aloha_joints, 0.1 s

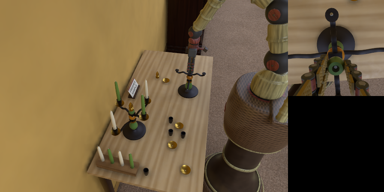R joints 30 19 37 97 0 27 -34, 471 -257 222, 0 0 -100, 6 -100 0, 31. Torso joints 419. Base. Camera 301 1000 1177, 28 -66 -70, -94 -35 -5
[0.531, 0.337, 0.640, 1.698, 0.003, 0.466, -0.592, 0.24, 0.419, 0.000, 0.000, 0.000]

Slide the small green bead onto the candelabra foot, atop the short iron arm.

[0.531, 0.340, 0.641, 1.695, 0.003, 0.464, -0.592, 0.00, 0.419, 0.000, 0.000, 0.000]
